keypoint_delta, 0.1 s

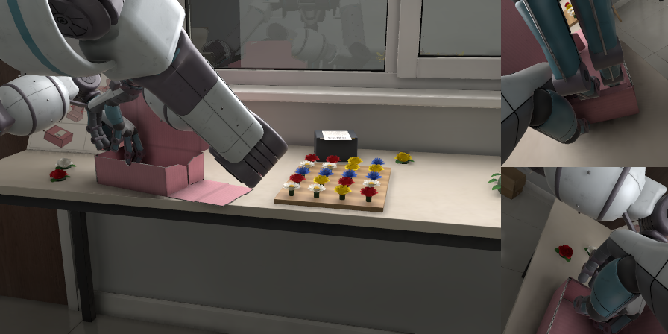R -377 342 1434, -4 100 8, -85 -7 52, 25, tips 21 36 153, 30 81 155, 6 81 154. L -371 422 1508, -3 100 -5, -96 -1 26, 4, tips 19 -55 151, 29 -76 155, 6 -84 152. Base. Camera 1199, 0 28 96, 100 2 0

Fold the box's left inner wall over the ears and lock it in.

R505508502502500493494500498t500500501i500500500m500500500 L501512502500500497492500499t505475488i500523492m500504499 B500500500
